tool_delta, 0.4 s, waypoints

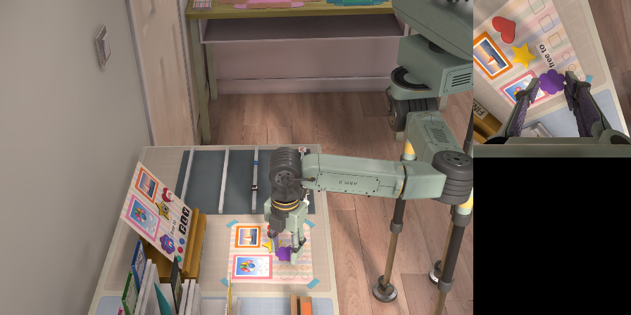R 61 978 942, 0 100 1, 84 0 -55, 45. Base. Camera 1031, -3 60 80, 100 6 0

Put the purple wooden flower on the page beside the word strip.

R483514528500499500495 B500500500
